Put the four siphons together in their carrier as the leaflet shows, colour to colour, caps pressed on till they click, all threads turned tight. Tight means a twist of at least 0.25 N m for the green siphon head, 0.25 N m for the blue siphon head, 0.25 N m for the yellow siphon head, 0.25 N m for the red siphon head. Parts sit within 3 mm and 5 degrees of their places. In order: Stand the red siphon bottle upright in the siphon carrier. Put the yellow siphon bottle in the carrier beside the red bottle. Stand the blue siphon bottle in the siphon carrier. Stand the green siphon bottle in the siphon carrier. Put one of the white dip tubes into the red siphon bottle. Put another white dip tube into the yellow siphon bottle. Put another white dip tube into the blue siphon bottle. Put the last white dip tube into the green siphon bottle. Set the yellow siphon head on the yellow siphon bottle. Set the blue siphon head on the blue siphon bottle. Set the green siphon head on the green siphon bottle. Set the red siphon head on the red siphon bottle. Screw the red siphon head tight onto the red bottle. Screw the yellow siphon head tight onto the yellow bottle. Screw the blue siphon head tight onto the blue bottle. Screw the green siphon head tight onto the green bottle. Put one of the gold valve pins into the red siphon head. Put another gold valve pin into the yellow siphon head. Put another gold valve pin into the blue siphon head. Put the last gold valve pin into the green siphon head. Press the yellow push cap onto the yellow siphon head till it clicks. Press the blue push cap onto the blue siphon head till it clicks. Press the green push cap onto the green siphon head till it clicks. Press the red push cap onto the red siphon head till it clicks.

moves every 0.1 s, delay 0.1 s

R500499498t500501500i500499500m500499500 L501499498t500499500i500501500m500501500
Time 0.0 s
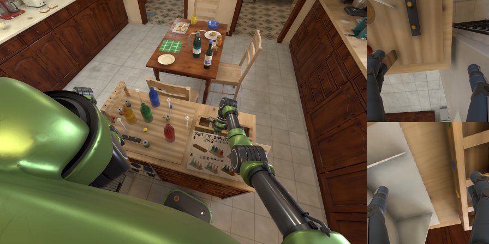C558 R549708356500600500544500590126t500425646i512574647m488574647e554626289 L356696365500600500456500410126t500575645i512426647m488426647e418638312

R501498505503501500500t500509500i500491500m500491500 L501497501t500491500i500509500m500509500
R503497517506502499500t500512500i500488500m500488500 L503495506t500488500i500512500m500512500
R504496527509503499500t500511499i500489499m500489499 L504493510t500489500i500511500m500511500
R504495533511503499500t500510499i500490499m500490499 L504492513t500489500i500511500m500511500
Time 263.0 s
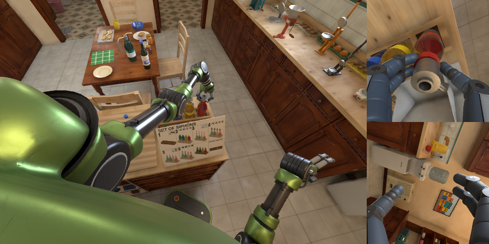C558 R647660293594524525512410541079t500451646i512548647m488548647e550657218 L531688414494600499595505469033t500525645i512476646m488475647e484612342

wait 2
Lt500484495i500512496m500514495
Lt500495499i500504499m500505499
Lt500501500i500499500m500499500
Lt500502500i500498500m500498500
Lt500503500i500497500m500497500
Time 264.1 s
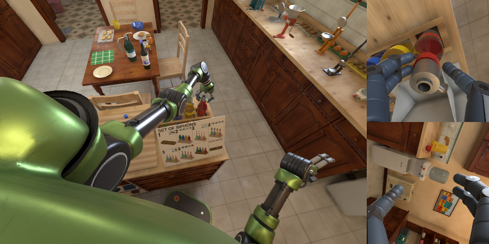C558 R647659293594524525512410541079t500451646i512548647m488548647e550657218 L531689414494600499595505469052t500535646i512467646m488466647e484612342

Li500489500
hold
hold
L499497498
L499487498
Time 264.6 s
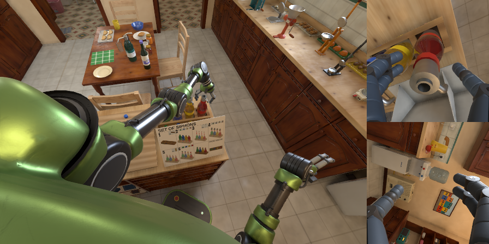C558 R647659293594524525512410541079t500451646i512548647m488548647e550657218 L531689414494600499595505469079t500549646i512453647m488452647e484612343

L499475498
L499459497501500500500
L500450493502501501500
L505455481506501501500
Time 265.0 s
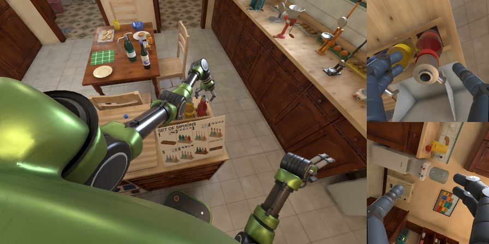C558 R647659293594524525512410541079t500451646i512548647m488548647e550657218 L531683414494600500595505469080t500549646i512452647m488452647e483615341

L509467467511502500500
L512475456514501499500
L514471449516499496500
L517464446516497493500
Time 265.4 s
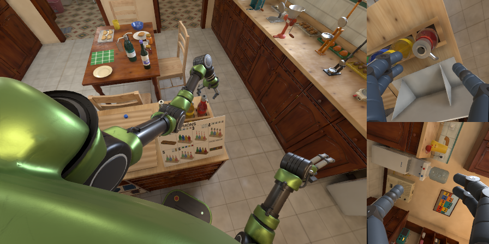C558 R647659293594524525512410541079t500451646i512548647m488548647e550657218 L534670407494599510594509468080t500549646i512452647m488452647e483627330

L518459450515496490500
L517461457512495489500
L515472467509496489500
L512484477506496491500
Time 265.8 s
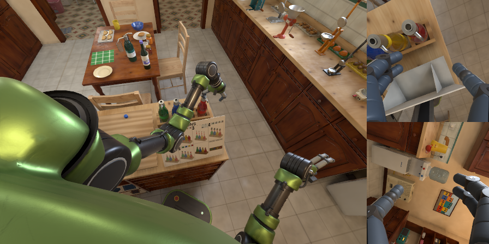C558 R648659293594524525512410541079t500451646i512548647m488548647e550657219 L540658392502596527596505473080t500549646i512452647m488452647e480640315

L507493487503498494500
hold
L501498497
hold
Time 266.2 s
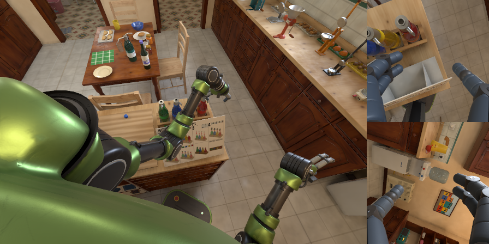C558 R648660293594524525512410541079t500451646i512548647m488548647e550657219 L543654387509594532597499476080t500549646i512452647m488452647e479643310

hold
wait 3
L498500500
hold
hold
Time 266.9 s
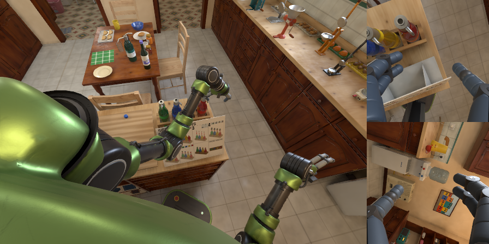C558 R648660293594524525512410541079t500451646i512548647m488548647e550657219 L543654386509594532597499476080t500549646i512452647m488452647e479644310

hold
hold
B500499501
B501496503
B502493506
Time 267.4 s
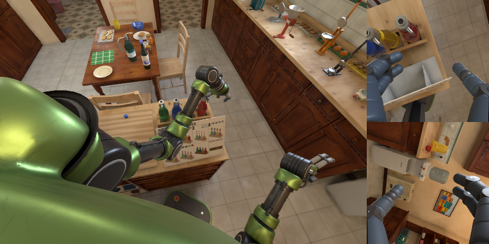C558 R648659293594524525512410541079t500451646i512548647m488548647e550657219 L543654387509594532597499476080t500549646i512452647m488452647e479644310

B502490509
B502486512
B503483514
B505480517
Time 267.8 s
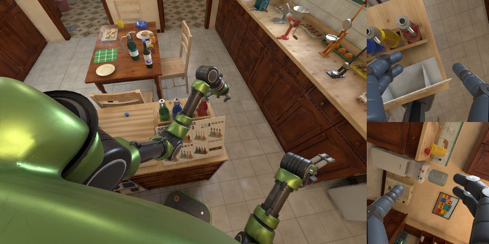C558 R648659293594524525512410541079t500451646i512548647m488548647e550657218 L543654386509594532597498476080t500549646i512452647m488452647e479644310

B505477520
B506474523
B507471525
B507468528
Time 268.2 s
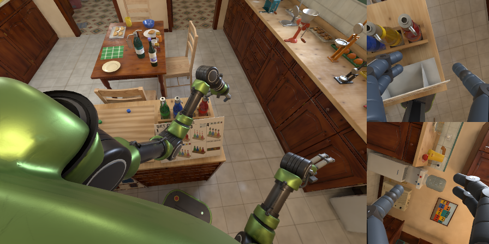C558 R648659293594524525512410541079t500451646i512548647m488548647e549657219 L543654387509594532597498476080t500549646i512452647m488452647e479644310

B508465530
B509462532
B509460535
B510457538
